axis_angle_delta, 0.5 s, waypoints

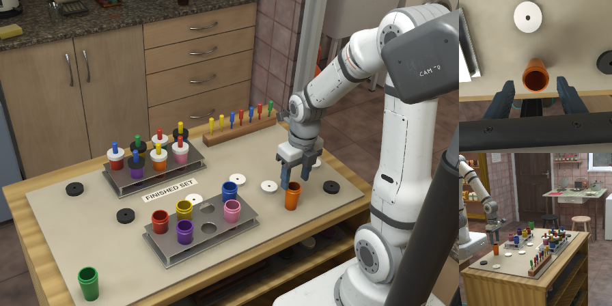R 402 -47 1005, 1 0 -100, 5 -100 0, 57. Base. Camera -305 631 1815, 66 -44 -61, -53 -85 5

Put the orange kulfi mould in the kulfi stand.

position: 0.0 -0.1 -3.4; gripper: 5.0
base: 0.0 0.0 0.0
